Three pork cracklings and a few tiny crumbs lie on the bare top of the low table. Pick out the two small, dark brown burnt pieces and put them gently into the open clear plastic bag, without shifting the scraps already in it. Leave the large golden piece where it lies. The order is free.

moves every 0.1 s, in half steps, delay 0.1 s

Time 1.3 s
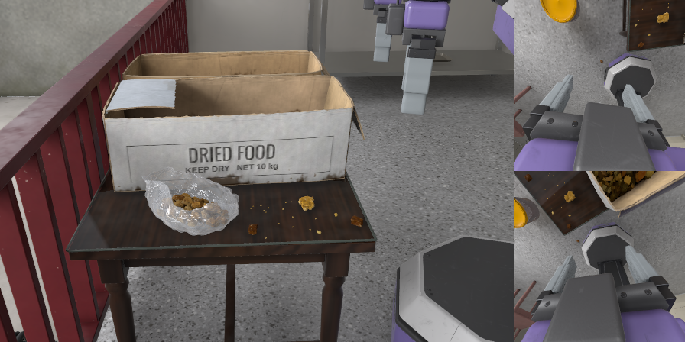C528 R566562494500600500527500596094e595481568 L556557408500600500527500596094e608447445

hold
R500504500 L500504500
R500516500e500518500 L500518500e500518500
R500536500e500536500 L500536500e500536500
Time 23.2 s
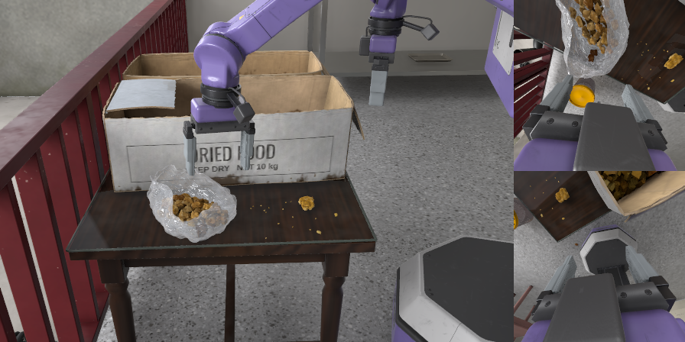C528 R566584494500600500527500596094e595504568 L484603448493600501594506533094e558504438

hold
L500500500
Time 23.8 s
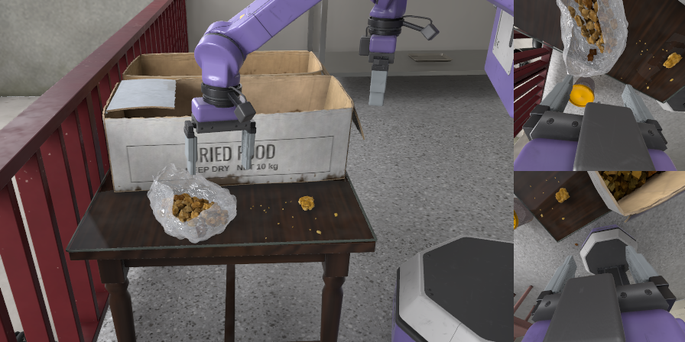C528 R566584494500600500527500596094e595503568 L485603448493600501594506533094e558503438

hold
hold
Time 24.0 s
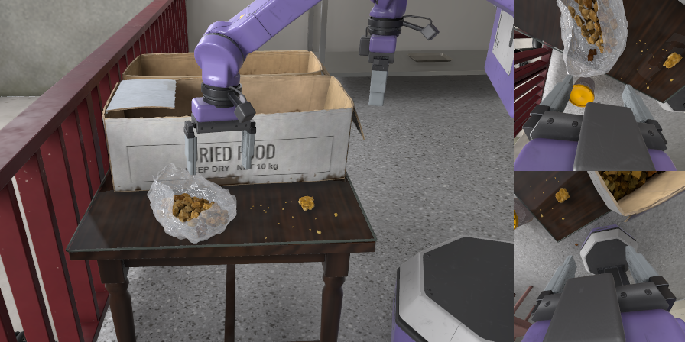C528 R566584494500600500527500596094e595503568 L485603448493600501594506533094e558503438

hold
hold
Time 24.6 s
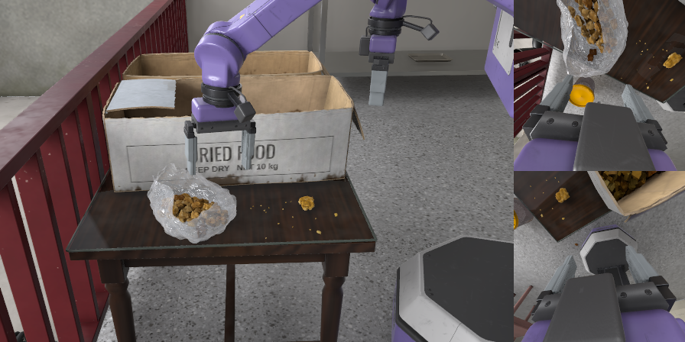C528 R566584494500600500527500596094e595503568 L485603448493600501594506533094e558503438

hold
hold
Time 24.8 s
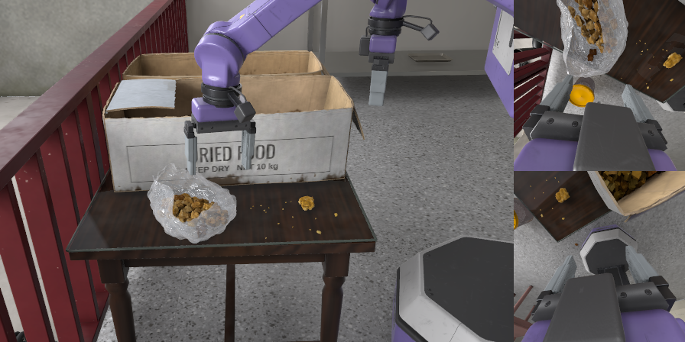C528 R566584494500600500527500596094e595503568 L485603448493600501594506533094e558503438

hold
hold
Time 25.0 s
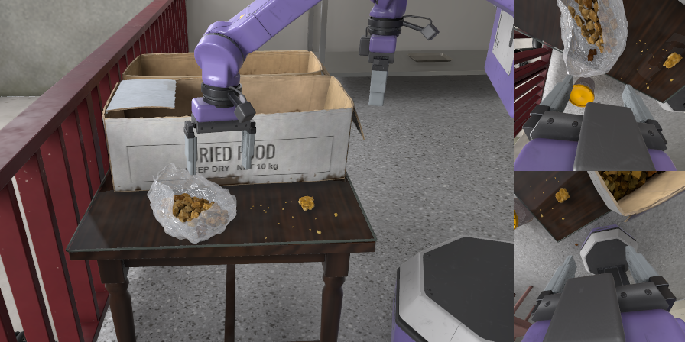C528 R566584494500600500527500596094e595503568 L485603448493600501594506533094e558503438

hold
hold
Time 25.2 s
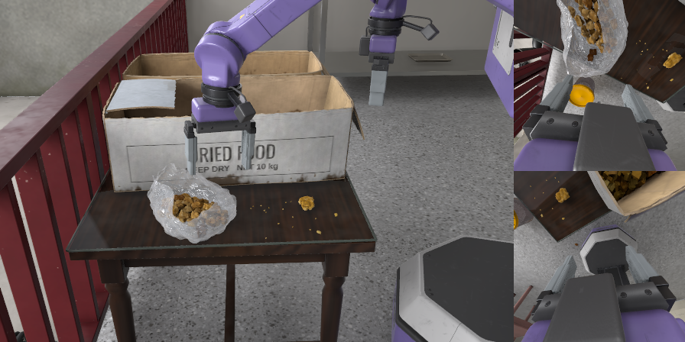C528 R566584494500600500527500596094e595503568 L485603448493600501594506533094e558503438

hold
hold
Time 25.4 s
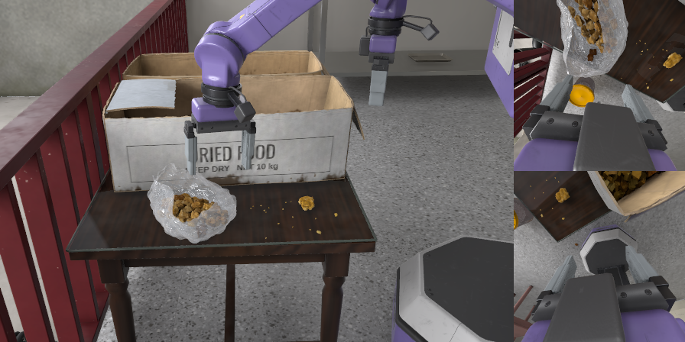C528 R566584494500600500527500596094e595503568 L485603448493600501594506533094e558503438

hold
hold
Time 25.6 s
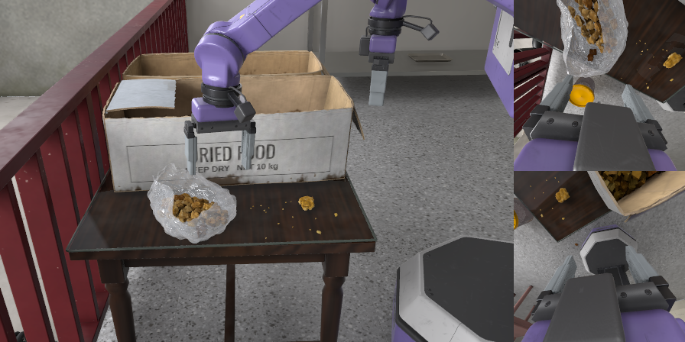C528 R566584494500600500527500596094e595503568 L485603448493600501594506533094e558503438

hold
hold
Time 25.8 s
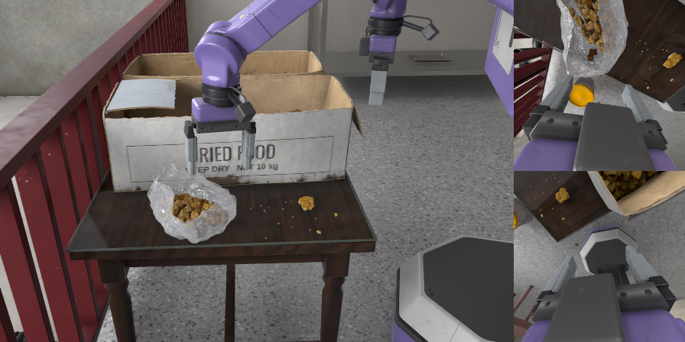C528 R566584494500600500527500596094e595503568 L485603448493600501594506533094e558503438

hold
hold
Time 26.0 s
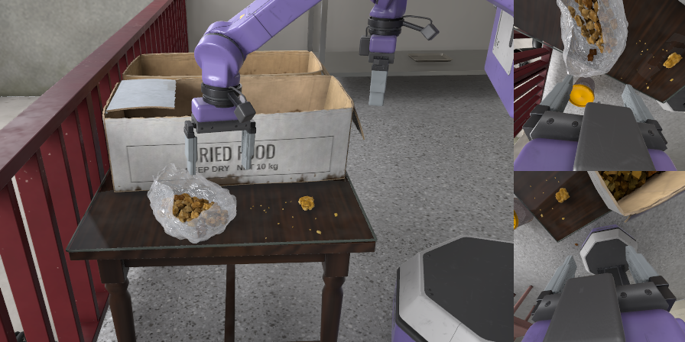C528 R566584494500600500527500596094e595503568 L485603448493600501594506533094e558503438

hold
hold
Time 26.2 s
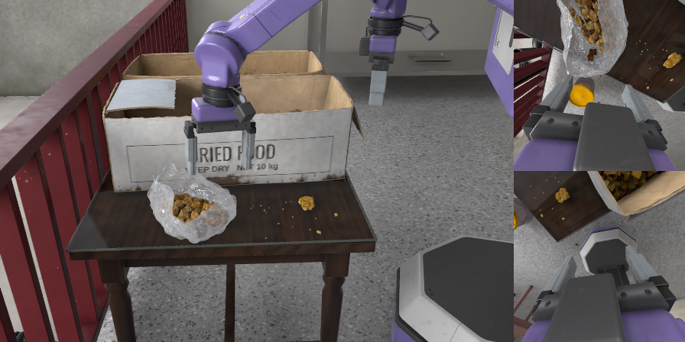C528 R566584494500600500527500596094e595503568 L485603448493600501594506533094e558503438

hold
hold
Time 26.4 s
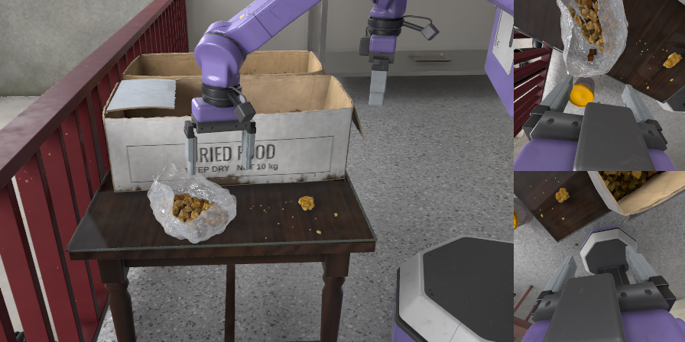C528 R566584494500600500527500596094e595503568 L485603448493600501594506533094e558503438

hold
hold
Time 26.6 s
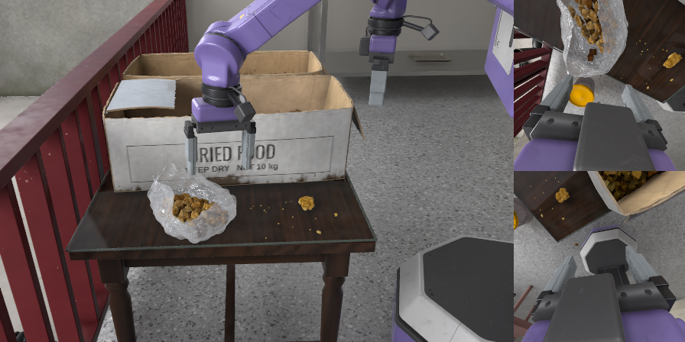C528 R566584494500600500527500596094e595503568 L485603448493600501594506533094e558503438

hold
hold
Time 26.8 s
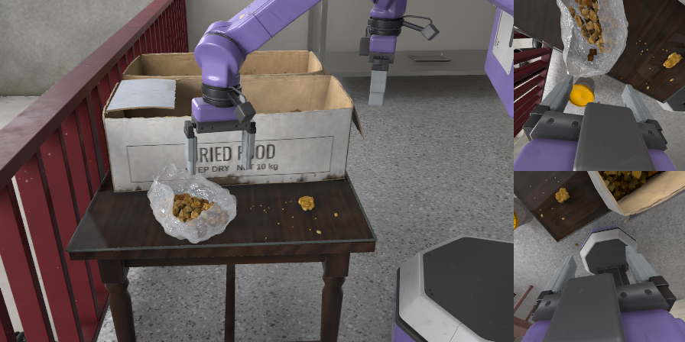C528 R566584494500600500527500596094e595503568 L485603448493600501594506533094e558503438

hold
hold
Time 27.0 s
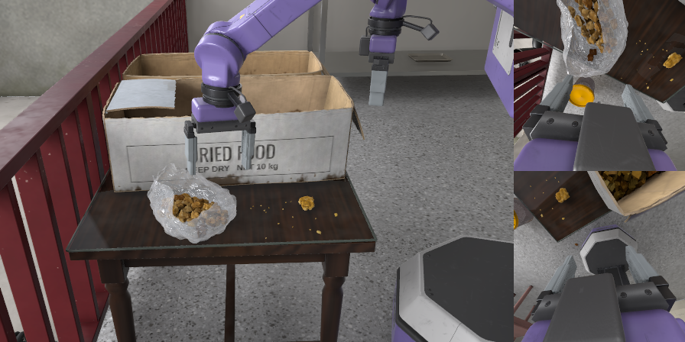C528 R566584494500600500527500596094e595503568 L485603448493600501594506533094e558503438

hold
hold
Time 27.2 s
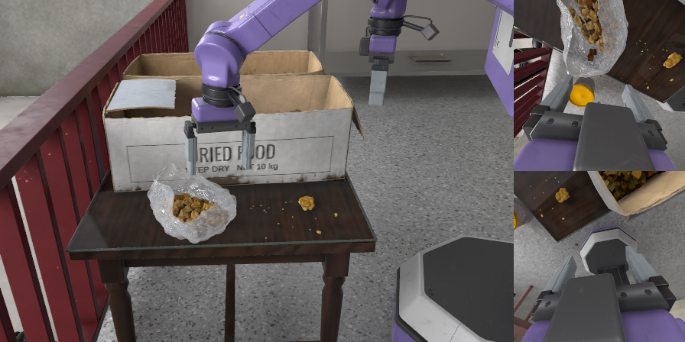C528 R566584494500600500527500596094e595503568 L485603448493600501594506533094e558503438

hold
hold
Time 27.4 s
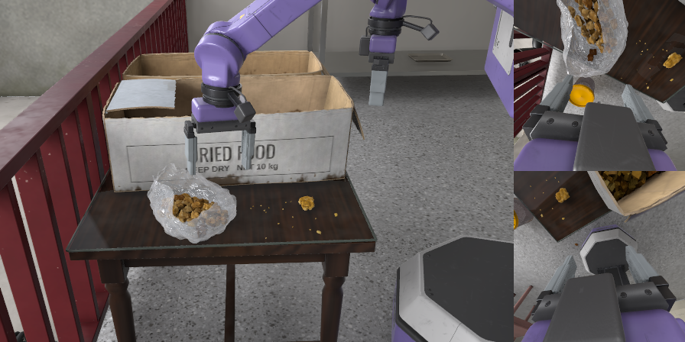C528 R566584494500600500527500596094e595503568 L485603448493600501594506533094e558503438

hold
hold
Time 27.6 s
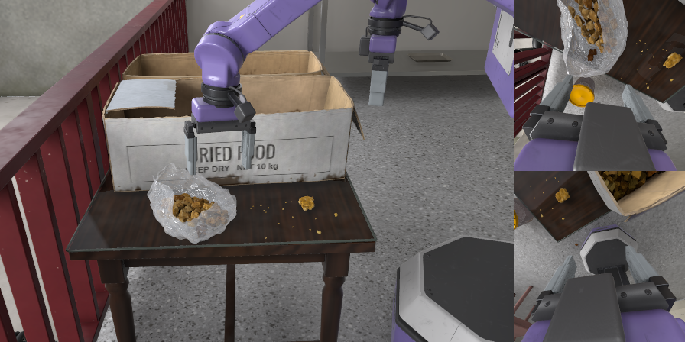C528 R566584494500600500527500596094e595503568 L485603448493600501594506533094e558503438

hold
hold
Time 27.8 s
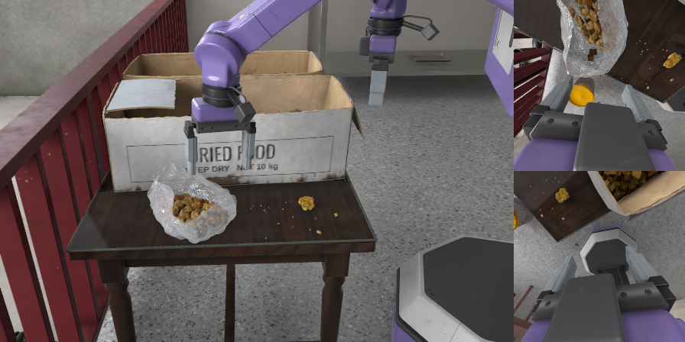C528 R566584494500600500527500596094e595503568 L485603448493600501594506533094e558503438

hold
hold
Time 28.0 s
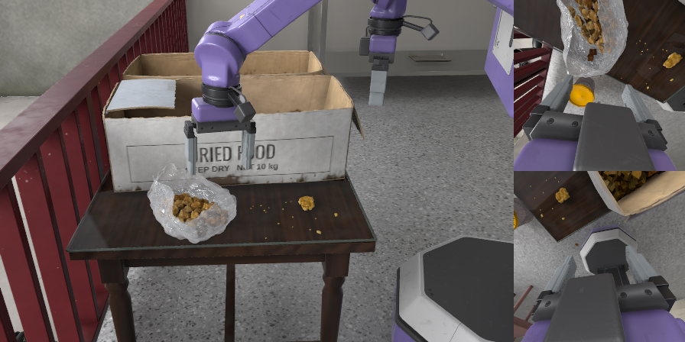C528 R566584494500600500527500596094e595503568 L485603448493600501594506533094e558503438

hold
hold
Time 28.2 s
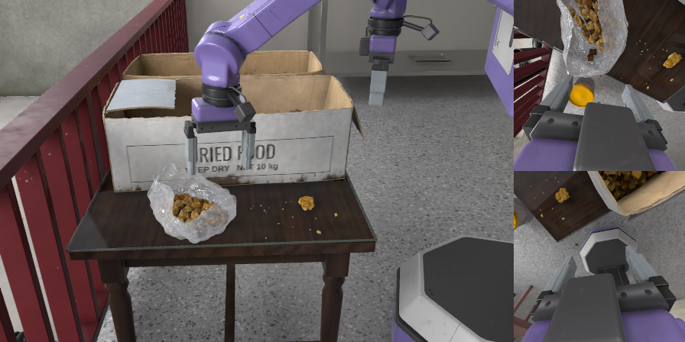C528 R566584494500600500527500596094e595503568 L485603448493600501594506533094e558503438

hold
hold
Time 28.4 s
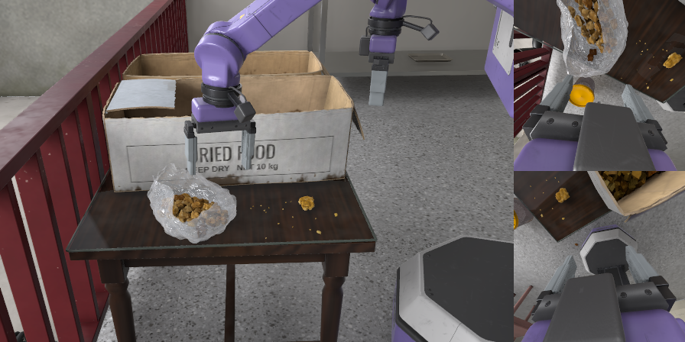C528 R566584494500600500527500596094e595503568 L485603448493600501594506533094e558503438

hold
hold
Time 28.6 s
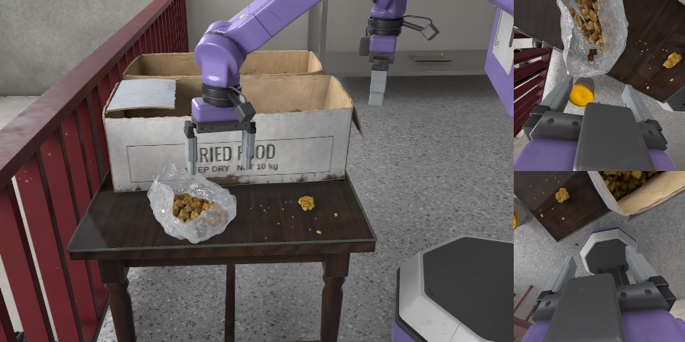C528 R566584494500600500527500596094e595503568 L485603448493600501594506533094e558503438

hold
hold
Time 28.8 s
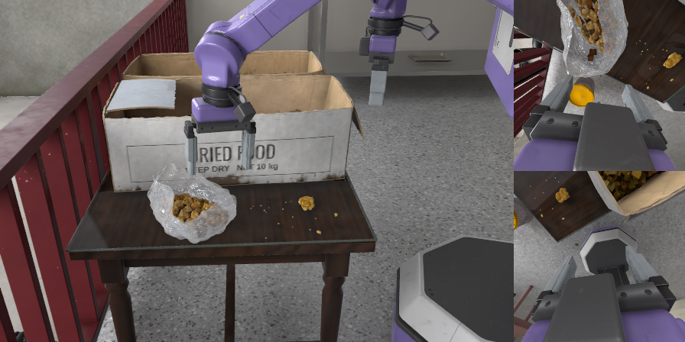C528 R566584494500600500527500596094e595503568 L485603448493600501594506533094e558503438

hold
hold
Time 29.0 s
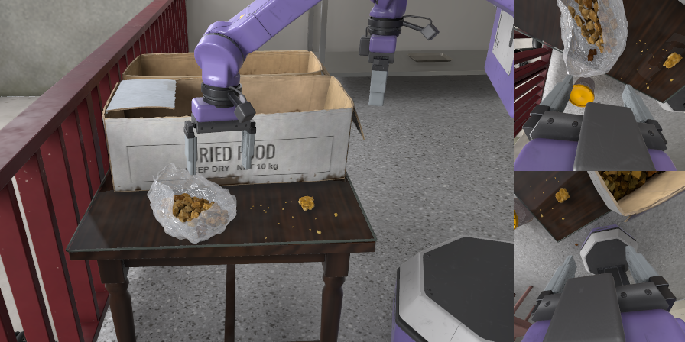C528 R566584494500600500527500596094e595503568 L485603448493600501594506533094e558503438

hold
hold
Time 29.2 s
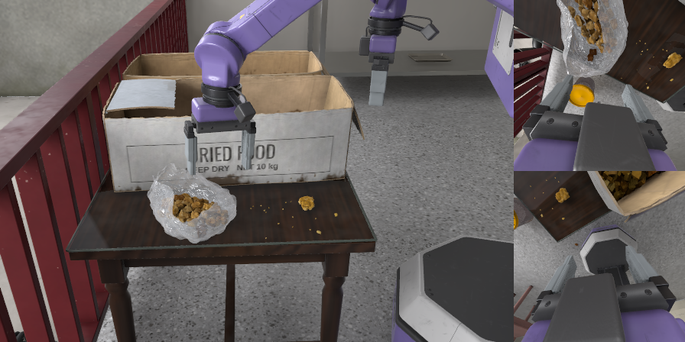C528 R566584494500600500527500596094e595503568 L485603448493600501594506533094e558503438

hold
hold
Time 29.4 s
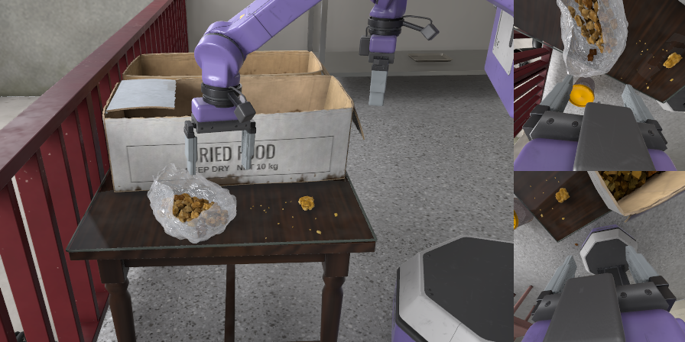C528 R566584494500600500527500596094e595503568 L485603448493600501594506533094e558503438

hold
hold
